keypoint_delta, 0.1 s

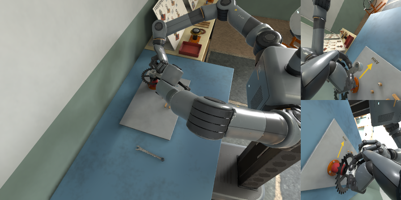R -1 742 771, -56 75 -36, 64 11 -76, 2, tips 16 31 109, 25 55 110, 6 44 72, -13 40 63. L 75 743 696, -28 94 21, -41 8 -91, 4, tips 17 -31 107, 25 -59 109, 6 -45 63, -14 -43 56. Camera 1682, -2 79 61, 100 3 0

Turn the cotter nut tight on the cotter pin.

R484497511534512472529503479t504519490i499484489m500500497r500500498 L499501500502500503498501495t502491497i499511494m500500500r500500500
